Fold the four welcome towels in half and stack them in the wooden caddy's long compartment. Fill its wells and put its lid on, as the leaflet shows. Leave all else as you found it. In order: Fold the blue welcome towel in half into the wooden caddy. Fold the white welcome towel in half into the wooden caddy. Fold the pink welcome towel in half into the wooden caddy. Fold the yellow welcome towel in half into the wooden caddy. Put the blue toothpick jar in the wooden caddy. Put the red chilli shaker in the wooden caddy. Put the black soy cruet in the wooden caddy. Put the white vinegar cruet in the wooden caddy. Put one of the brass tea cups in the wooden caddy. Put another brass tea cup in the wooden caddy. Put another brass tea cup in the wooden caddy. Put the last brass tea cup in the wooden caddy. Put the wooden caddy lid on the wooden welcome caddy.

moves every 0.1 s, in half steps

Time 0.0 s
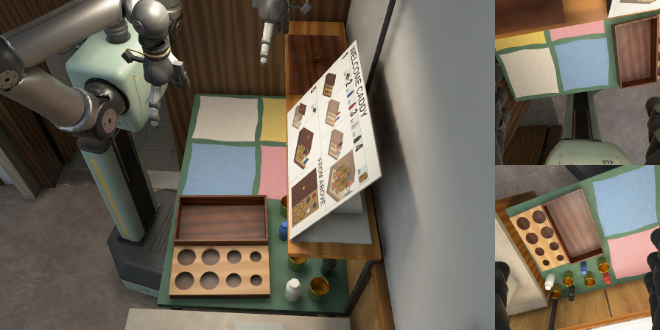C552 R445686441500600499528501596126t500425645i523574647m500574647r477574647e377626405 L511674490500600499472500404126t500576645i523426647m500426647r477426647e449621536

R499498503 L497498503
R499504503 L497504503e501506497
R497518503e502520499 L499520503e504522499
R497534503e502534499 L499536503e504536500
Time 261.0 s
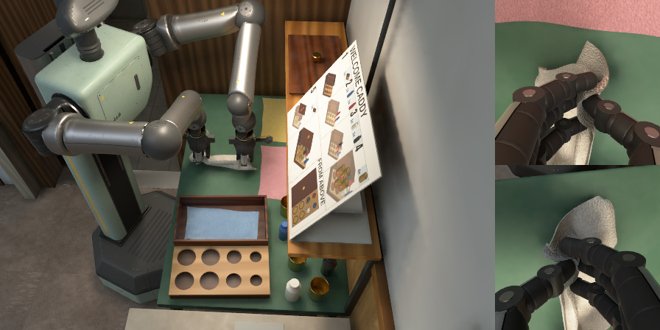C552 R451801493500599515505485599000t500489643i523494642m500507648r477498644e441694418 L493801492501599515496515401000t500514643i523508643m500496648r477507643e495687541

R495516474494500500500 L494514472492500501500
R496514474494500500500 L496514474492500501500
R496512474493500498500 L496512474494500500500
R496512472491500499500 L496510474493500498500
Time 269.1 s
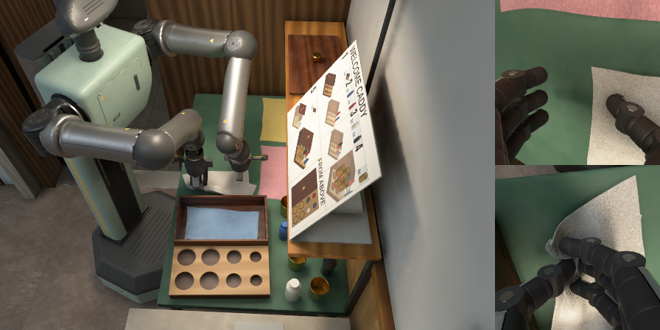C552 R450808469499600500504500600000t500489643i523494642m500507648r477498644e439693410 L490808491502589546496546412055t500537645i523464646m500464646r477465646e488693510

hold
R500500504 L498502505
R499500509 L499502509t500504501
R499498515502500499500 L500502517
R501498519 L500502523
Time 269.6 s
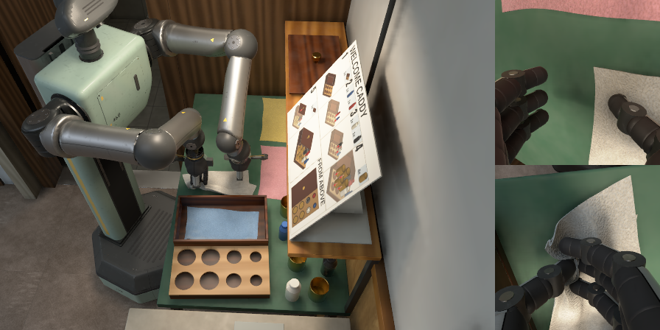C552 R450808471500600500504500600000t500489643i523494642m500507648r477498644e439694411 L490808491502589546496546411058t500540645i523464646m500464646r477465646e489693511

R502500523502500499500 L501504532
R502500527504500499500 L503506535t500499500
R502498529 L502506540t500497500
R502498527504500500500 L502506540t500495500
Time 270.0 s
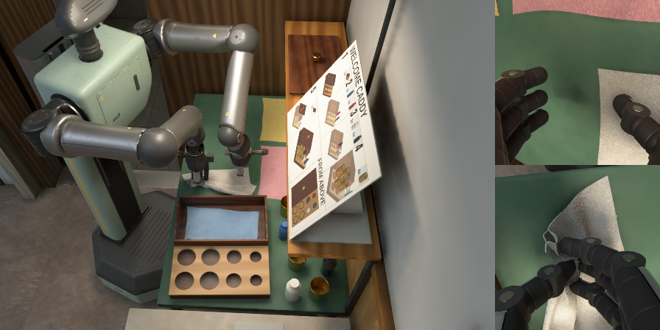C552 R451808476500600503504497600000t500489643i523494642m500507648r477498644e440695414 L490808497502589545496545411061t500543645i523464646m500464646r477465646e491691516

R502498527 L503506537t500494500
R502498527502500499500 L503506535t500493500
R502500527504500499500 L503504535t500493500
R502500527 L503504537
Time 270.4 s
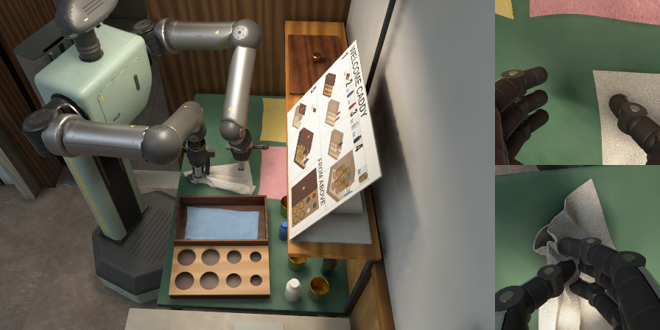C552 R452809482500600505504495600000t500489643i523494642m500507648r477498644e442696417 L491808503502589545496545411056t500538645i523464646m500464646r477465646e492691521

R502498527504500500500 L502502533t500495500
R502498527e504498518 L501502532
R501498525504500499500e504500516 L501500530
R501498525 L501500532t500499500
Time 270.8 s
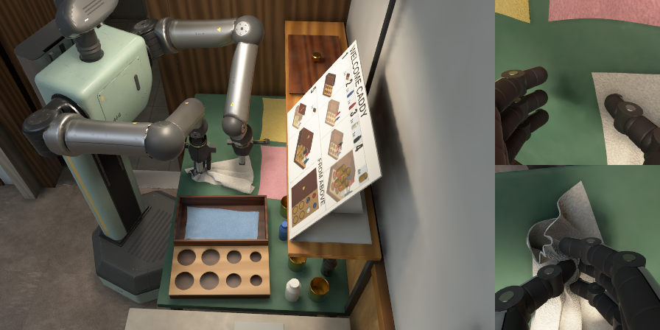C552 R452808488500600508504492600000t500489643i523494642m500507648r477498644e443697420 L491808510502589546496546411053t500535645i523464646m500464646r477465646e494691526

R501498525504500499500 L502500529
R501500525 L502498529t500501500
R501500525504500500500 L502500529
R501500525 L502500529t500502500
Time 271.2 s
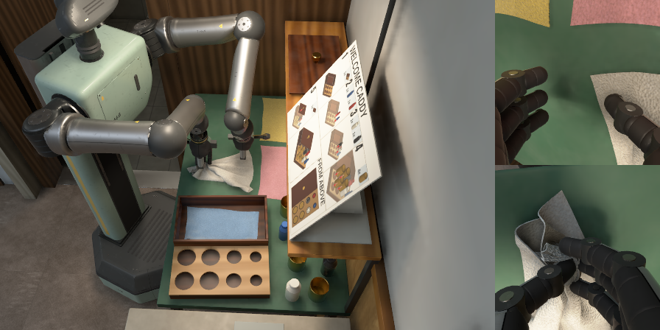C552 R453809494500599510504490599000t500489643i523494642m500507648r477498644e444698423 L492809516502589546496546411053t500535645i523464646m500464646r477465646e495690531

R501498525504500499500 L501500530
R500498528504500499500 L501500530
R500498523 L502500527t500501501
R501500519502500499500 L500500523
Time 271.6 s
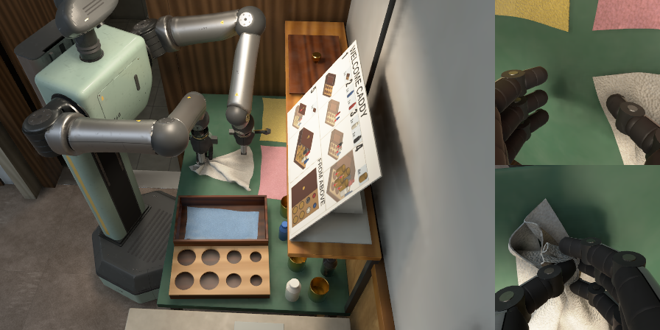C552 R453808499501599512504488599000t500489643i523494642m500507648r477498644e445700426 L493808522502589546496546411055t500537645i523464646m500464646r477465646e495689536

R499500515502500499500 L499502520e501500502
R499500509 L499502515
R500498504
hold
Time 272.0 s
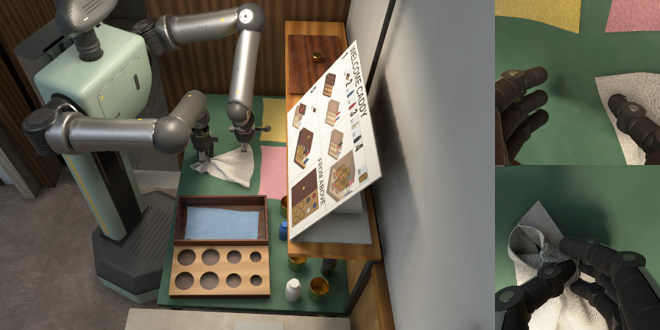C552 R454809501501599513504487599000t500489643i523494642m500507648r477498644e445700428 L493808524502589546496546411057t500539645i523464646m500464646r477465646e495688538

hold
Lt500498500
Lt500499500i500499500m500499500r500498500
L499496503
L499488503
L497476499
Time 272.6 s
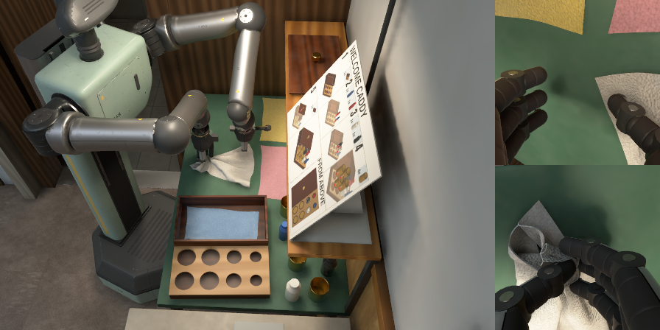C552 R454809502501599513504487599000t500489643i523494642m500507648r477498644e445700428 L493807525502589546496546411057t500538645i523464646m500464646r477463646e495687538

L495466493t500501499
R495498498502500499500 L496472489497502499500
L498482488496502500500
R497500499 L497490482490502502500
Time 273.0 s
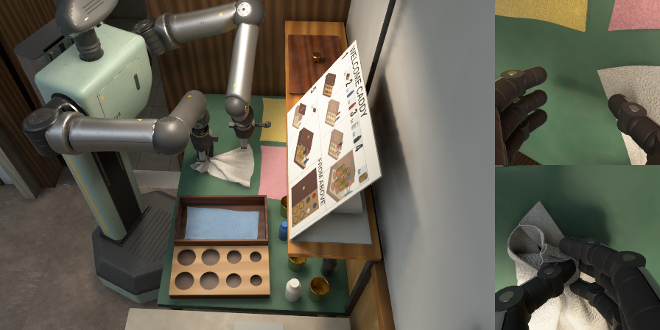C552 R454808501501599514504486599000t500489643i523494642m500507648r477498644e445700427 L493802523503589545495545411057t500539645i523464646m500464646r477463646e494684539

L499494475485502501500
L498498467484502502500
L498498460484502502500e504512516
L498498456483502500500e507522519
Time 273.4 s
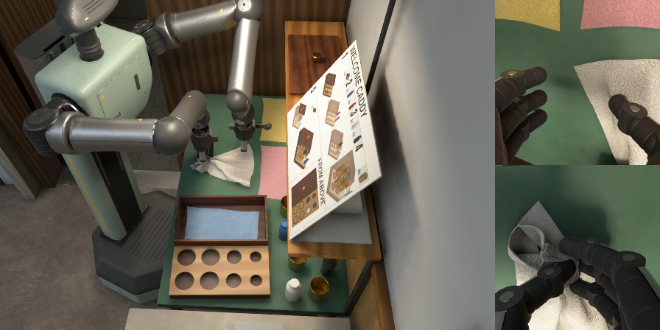C552 R454809502501599514504486599000t500489643i523494642m500507648r477498644e445700427 L493802516502594534493534406058t500539644i523464646m500464646r477463646e494683544

L498498454483502500500e506516517
L498498456484502502500
L496498456484504502500
L495498459484504502500e505514519
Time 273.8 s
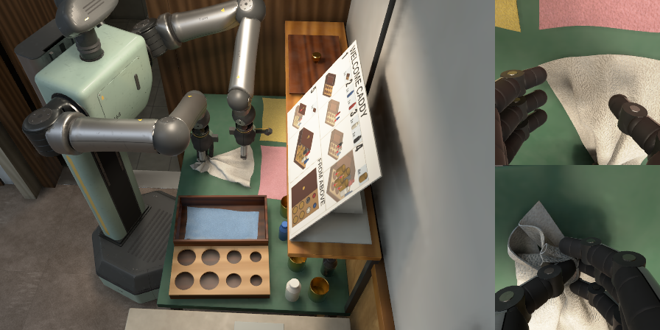C552 R454809501501599514504486599000t500489643i523494642m500507648r477498644e445700427 L493802506502598522491522403058t500539644i523464646m500464646r477463646e495686547

L495500463484502502500e509530524
R498498501 L495508470483502500500
L494518472483502500500
L494528479485502501500
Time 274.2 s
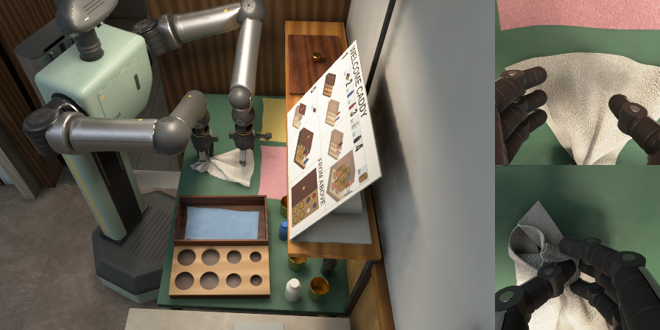C552 R454809502501599514504486599000t500489643i523494642m500507648r477498644e445700427 L492804498501600510489510401058t500539644i523464646m500464646r477463646e497691551

L495532487487502500500
L495532493492502501500
L497528497e506532504
L497520499e505534502
